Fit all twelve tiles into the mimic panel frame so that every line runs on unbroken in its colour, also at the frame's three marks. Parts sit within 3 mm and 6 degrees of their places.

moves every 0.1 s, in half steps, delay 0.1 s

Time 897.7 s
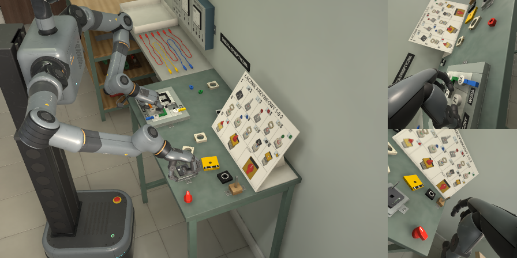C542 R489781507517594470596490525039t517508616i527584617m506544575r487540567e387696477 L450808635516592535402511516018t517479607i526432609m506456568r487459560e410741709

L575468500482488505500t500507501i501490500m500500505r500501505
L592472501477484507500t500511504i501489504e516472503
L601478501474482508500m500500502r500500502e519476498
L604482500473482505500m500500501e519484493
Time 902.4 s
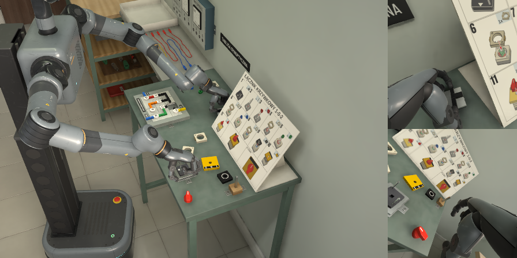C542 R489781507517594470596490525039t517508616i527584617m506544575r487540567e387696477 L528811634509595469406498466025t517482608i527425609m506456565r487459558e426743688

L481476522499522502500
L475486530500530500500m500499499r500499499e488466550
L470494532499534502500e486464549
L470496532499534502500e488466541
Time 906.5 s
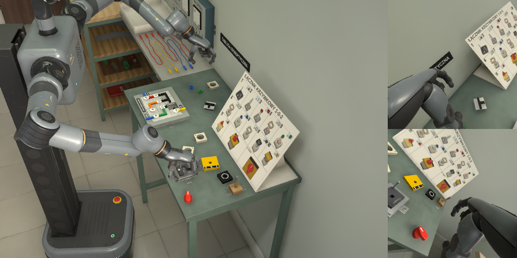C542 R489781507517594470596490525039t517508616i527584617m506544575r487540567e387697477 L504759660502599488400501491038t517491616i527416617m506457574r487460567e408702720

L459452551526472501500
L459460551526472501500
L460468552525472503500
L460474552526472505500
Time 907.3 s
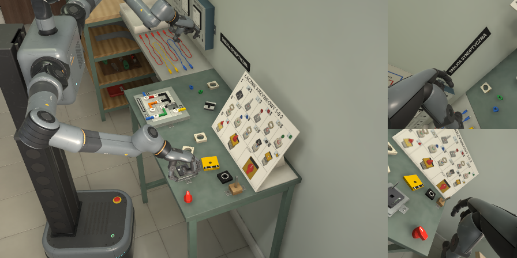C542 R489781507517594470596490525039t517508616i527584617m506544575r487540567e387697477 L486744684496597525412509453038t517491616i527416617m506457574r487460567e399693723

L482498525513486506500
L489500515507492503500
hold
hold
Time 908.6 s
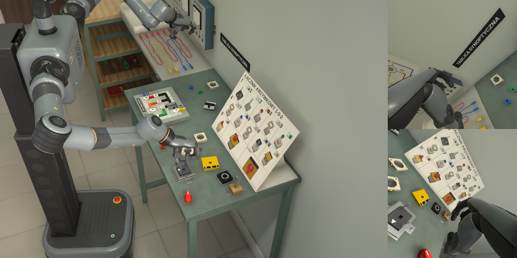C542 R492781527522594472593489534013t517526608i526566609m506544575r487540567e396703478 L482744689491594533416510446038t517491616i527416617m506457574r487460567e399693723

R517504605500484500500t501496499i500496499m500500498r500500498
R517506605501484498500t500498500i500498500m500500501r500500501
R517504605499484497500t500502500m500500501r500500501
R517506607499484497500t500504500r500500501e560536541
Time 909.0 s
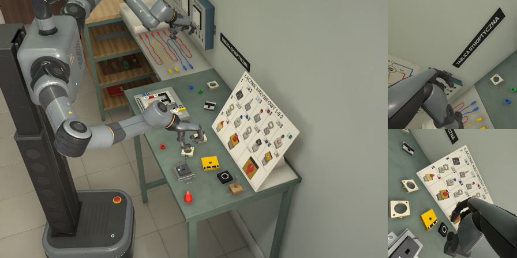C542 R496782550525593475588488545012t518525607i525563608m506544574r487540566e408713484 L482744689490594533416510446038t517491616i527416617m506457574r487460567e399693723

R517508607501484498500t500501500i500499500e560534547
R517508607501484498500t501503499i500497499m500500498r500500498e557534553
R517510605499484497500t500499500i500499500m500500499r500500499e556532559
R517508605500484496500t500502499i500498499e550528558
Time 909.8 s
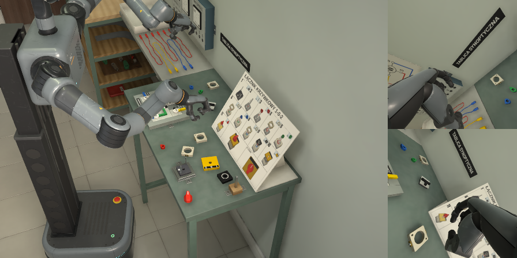C542 R504786596534592481575486565008t517529608i525562609m506544575r487540566e432727509 L482744689490594533416510446038t517491616i527416617m506457574r487460567e399693723

R516518602501484498500e532518579
R515520602502484496500e526520582
R516522602502484496500e520520586
R517528601501484498500e512518587
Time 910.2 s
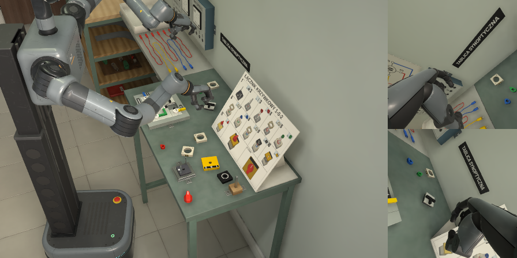C542 R508790619537592486566485573008t517529608i525563609m506544575r487540567e440731527 L482744689490594533416510446038t517491616i527416617m506457574r487460567e399693723

R515538595501484498500e506520591 L500500500
R514546588502486496500e498522590
R512550569502488496500e491526577
R508550544501492498500
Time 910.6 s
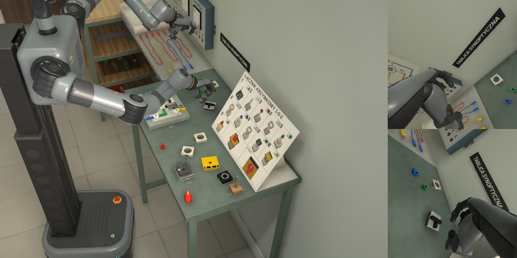C542 R511799640539591490557484580008t517529608i525563609m506544575r487540567e441735547 L482744689490594533416510446038t517491616i527416617m506457574r487460567e399693723

R504542520
R501528503
R499514497
hold
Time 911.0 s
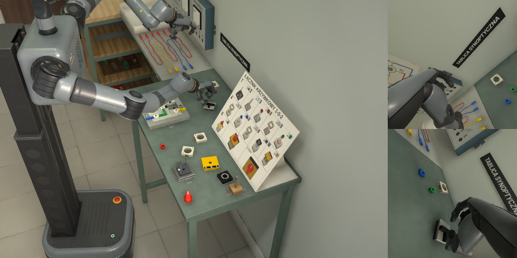C542 R512807647540591491554484582008t517529608i525563609m506544575r487540567e439740556 L482744689490594532416510446038t517491616i527416617m506457574r487460567e399693723

hold
hold
R501504498500498500500
R501508498
R501516498
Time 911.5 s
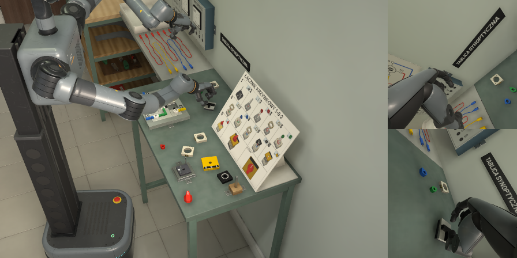C542 R512808647540591492554484583008t517529608i525563609m506544575r487540567e438741556 L482744689490594532416510446038t517491616i527416617m506457574r487460567e399693723

R500520500
R500518500
R500512500
hold
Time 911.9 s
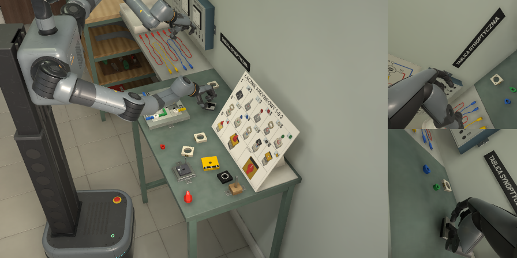C542 R512812647540591492554484583008t517529608i525563609m506544575r487540567e437743558 L482744689490594532416510446038t517491616i527416617m506457574r487460567e399693723

Rt501500500
R500502500t501503500i500497500
Rt501505500i500495500
Rt501504500i500495500
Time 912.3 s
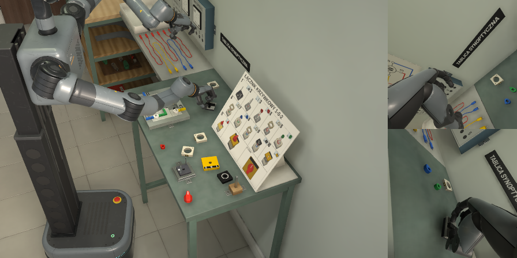C542 R512812647540591492554484583004t517532607i525561609m506544575r487540567e437743558 L482744689490594533416510446038t517491616i527416617m506457574r487460567e399693723

Rt500503500i499495500
Rt500502500i500500499
Rt500502500i500501500
Rt500503500
Rt500503500
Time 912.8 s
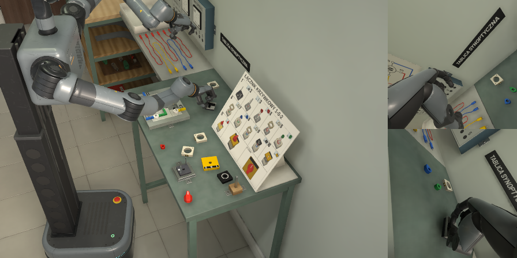C542 R512813647540591492554484583000t517535607i525559609m506544575r487540567e437743558 L482744689490594532416510446038t517491616i527416617m506457574r487460567e399693723

Rt500499500i500499500
Rt501501499i500497499m500500499r500500499
Rt501503498i500495498m500500497r500500497
Rt501505497i499494497
Rm500500497r500500497
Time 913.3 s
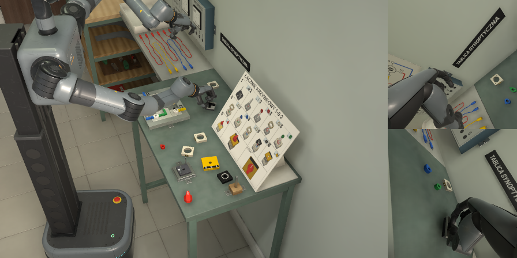C542 R512813647540591492554484583000t517536607i525558609m506544574r487540566e437743558 L482744689490594532416510446038t517491616i527416617m506457574r487460567e399693723

Rt501505498m500500497r500500497
Rt501504499i500496498m500500497r500500497
Rt500502499i500498499m500500497r500500497
Rm500500497r500500497
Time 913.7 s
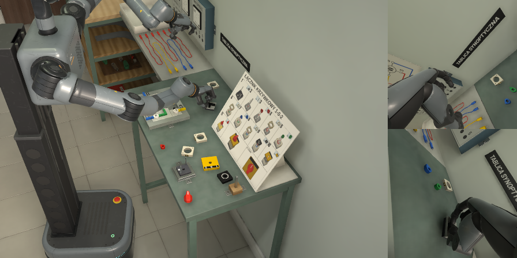C542 R512813647540591492554484583000t517536607i525557608m506544570r487540561e437743558 L482744689490594532416510446038t517491616i527416617m506457574r487460567e399693723

R500498500r500501498
R500490500
R498478499t501502500r500501500
R489462499500506500500
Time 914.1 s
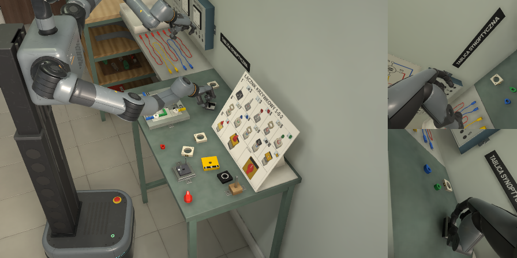C542 R512811647540591492554483583000t517536607i525557609m506544567r487541559e437742557 L482744689490594532416510446038t517491616i527416617m506457574r487460567e399693723

R478452501500512500500
R458456500500524500500e506492483
R443466500500534500500t500503499e499502493
R436476501500538500500i500497499e493512506
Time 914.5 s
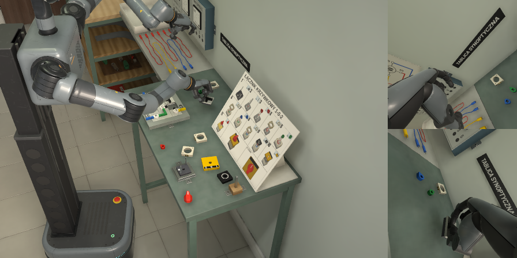C542 R507803646539591488562483577000t517536607i525557609m506544567r487542559e439740553 L482744689490594532416510446038t517491616i527416617m506457574r487460567e399693723

R436484501498540499500t500504498i500496498m500501498r500501499
R433490502498540499500r500501498
R436494501497540501500t501505498i500495497m500500498
R436498501499540502500m500500498
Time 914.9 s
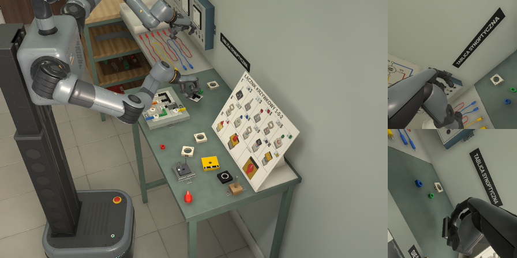C542 R493799646534591477581484556000t517536607i525557609m506545566r487542558e436744556 L482744689490594532416510446038t517491616i527416617m506457574r487460567e399693723

R434502500500540500500r500500499
R434506500498540499500e476520542
R436508501497538501500i499494497e477514545
R445512501497534501500e481506542
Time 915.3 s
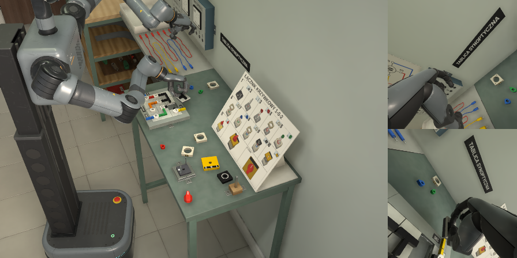C542 R478799645524591467595484527000t517536607i525557609m506545564r486542557e430750566 L482744689490594532416510446038t517491616i527416617m506457574r487460567e399693723

R456516500499526502500e488500532
R471516500500518500500e494496522
R485516500500510500500i500495497e498496514
R494510499t501503499i500497498e501496507
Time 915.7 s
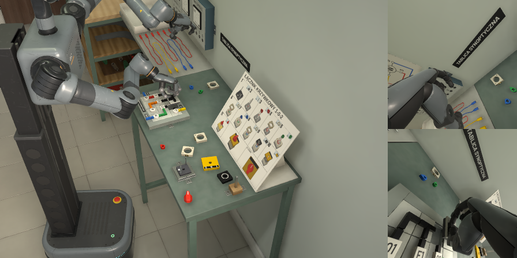C542 R469802645518591463598485510000t517536607i525557609m506545564r486542557e428750571 L482744689490594532416510446038t517491616i527416617m506457574r487460567e399693723

Rt501502499i500498499m500500502r500500501
Rr500499502
Rm500500503
R500500500498502499500r500499502
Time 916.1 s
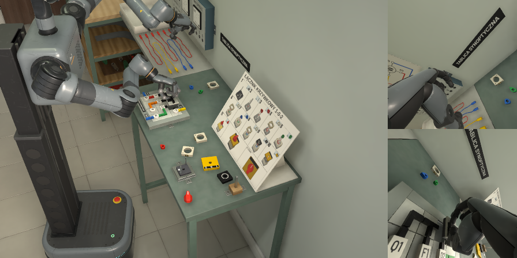C542 R468803645517591463598485509000t517536607i525557609m506545565r487542558e429749571 L482744689490594532416510446038t517491616i527416617m506457574r487460567e399693723

R497506501498502495500
R496512500499502493500e498496508
R496516500e504492506
R498518499499500497500e504492506
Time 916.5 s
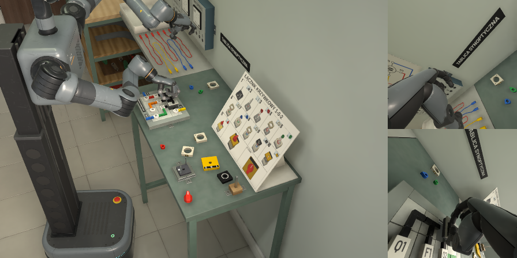C542 R468805645519590462598482508000t517536607i525557609m506545567r487541559e428749572 L482744689490594532416510446038t517491616i527416617m506457574r487460567e399693723

R500516500e502494505
R500514500e503492503
R500512500e505492504
R500510500e505490503
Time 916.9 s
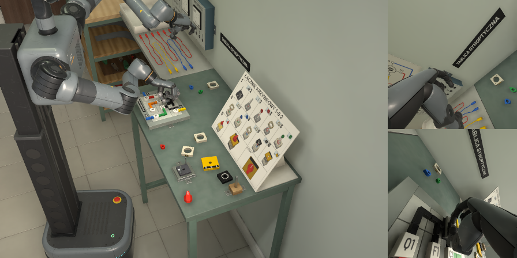C542 R468808645520590461598481508000t517536607i525557609m506545567r487541559e429747573 L482744689490594532416510446038t517491616i527416617m506457574r487460567e399693723

R500506500e505490503
R500506500e505490503
R500508500e505490504
R501510498e503492503
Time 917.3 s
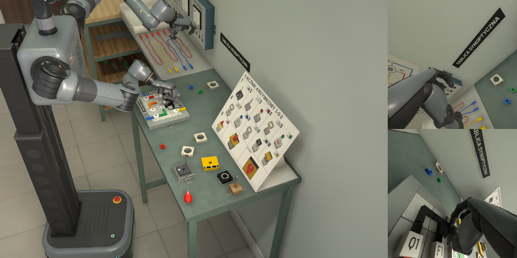C542 R468810645520590461598481508000t517536607i525557609m506545567r487541559e430745574 L482744689490594532416510446038t517491616i527416617m506457574r487460567e399693723

Re502496501
R500502500
hold
Rt500502499i500497498
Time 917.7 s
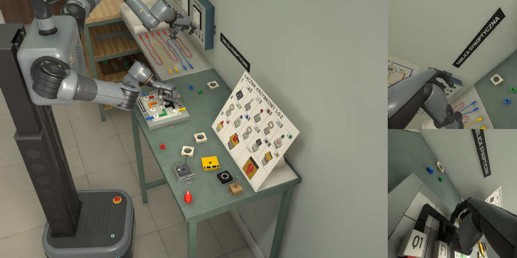C542 R468812645520590461598481508000t517536607i525557609m506545567r487541559e430744575 L482744689490594532416510446038t517491616i527416617m506457574r487460567e399693723

Ri500498499
Rt500501500i500499500
R500498500t500499500i500501500
Rt500498500i500502500
Rt500498500i500502500
Rt500497500i500503500
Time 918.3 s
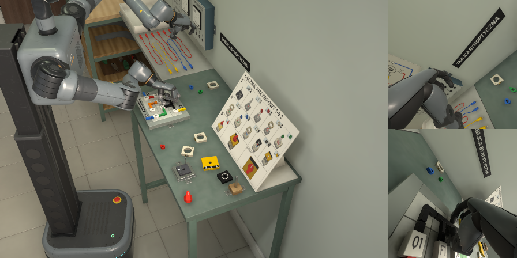C542 R468811645520590461598481508000t516535607i525558609m506545567r487541559e430744575 L482744689490594532416510446038t517491616i527416617m506457574r487460567e399693723

hold
Rm500499503r500499503
Rt501499500m500499505r500499505
R498498499t501499500m500500506r500499505
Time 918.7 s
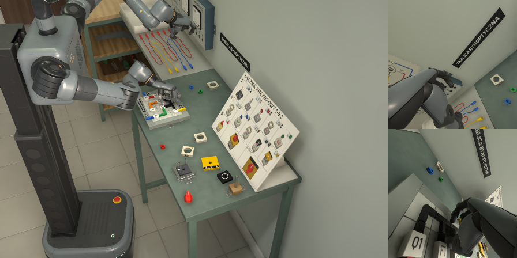C542 R468811645520590461598481508004t516533607i525561609m506544567r487541560e430744575 L482744689490594532416510446038t517491616i527416617m506457574r487460567e399693723

R500496500m500500505r500500504
R500488500
R500476500r500500502
R499458497m500500501e518476491
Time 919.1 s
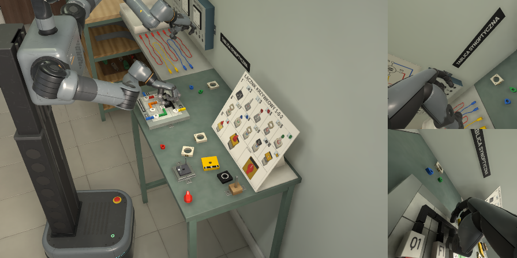C542 R468810645520590461598481508004t517532607i525561609m506544574r487540565e431744575 L482744689490594532416510446038t517491616i527416617m506457574r487460567e399693723

R499440493502500501500t500497500i500503500e531456486
R500424480501494503500t500491500i501508500e539454463
R498418462501490503500t500488501i501513500e541458440
R498426437502484505500t500485503i501516503e539462410
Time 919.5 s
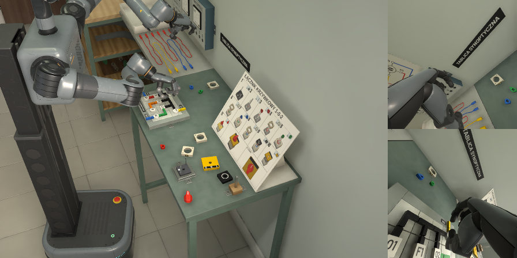C542 R468798643521590462598482510009t517529607i526564609m506544575r487540567e437737570 L482744689490594532416510446038t517491616i527416617m506457574r487460567e399693723

R499440420503480508500t500485507i501516508e532466389 L499498497502500501500
R500456410503476508500i501510507e520468375
R499470407503474508500e509466372
R497482415503478508500t500497502i500501501e497470384 L500500500
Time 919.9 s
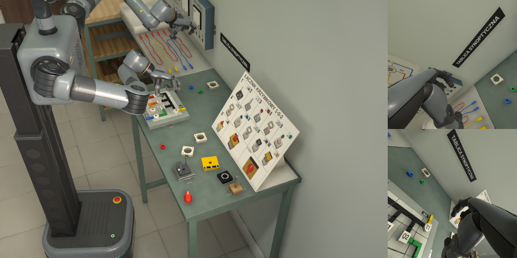C542 R468784628522592468596485524035t517512613i527583616m506544575r487540567e444729547 L482744689490594533416510446038t517491616i527416617m506457574r487460567e399693723

R499490431501482507500
R499496455499486506500t500499501
R499498473500492504500
R500500487
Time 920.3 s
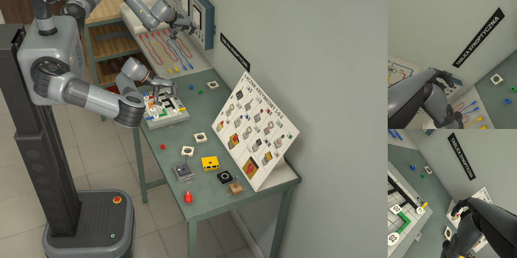C542 R467781613522594473592489538039t517509615i527584617m506544575r487540567e442723527 L482744689490594533416510446038t517491616i527416617m506457574r487460567e399693723

hold
hold
hold
hold
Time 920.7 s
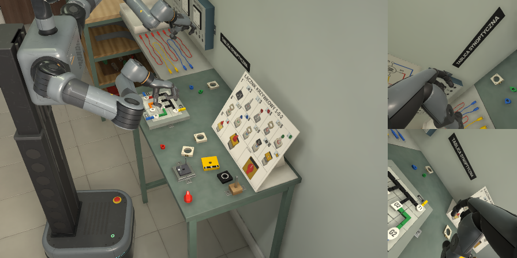C542 R467781611521594474591490539039t517509615i527584617m506544575r487540567e441723524 L482744689490594533416510446038t517491616i527416617m506457574r487460567e399693723

hold
hold
hold
hold
